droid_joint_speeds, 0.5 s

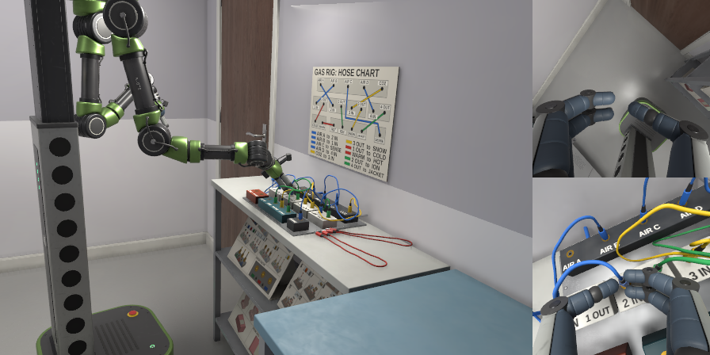R joints 24 5 83 56 -56 59, 636 -369 912, 65 -20 -73, -43 -89 -13, 6, tips 0 -12 129, 12 11 131, -12 11 131. L joints 26 -14 140 27 -110 100, 359 341 1058, 11 33 -94, 48 -84 -24, 16, tips 0 17 130, 12 -16 131, -12 -16 130. Torso joints 743. Base. Camera -299 -1572 1334, 54 80 -24, 83 -55 3

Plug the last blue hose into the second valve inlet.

[0.00, 0.00, 0.00, 0.00, 0.00, 0.00, 1.00, 0.000, 0.002, 0.000, 0.000, -0.006, -0.001, 0.000, -0.016, 0.000, 0.00, 0.00, 0.00, 0.00, 0.00, 0.00, 0.87, 0.000, 0.000, 0.000, 0.000, 0.000, 0.000, 0.000, 0.000, 0.000, 0.000, 0.000, 0.000, 0.000]
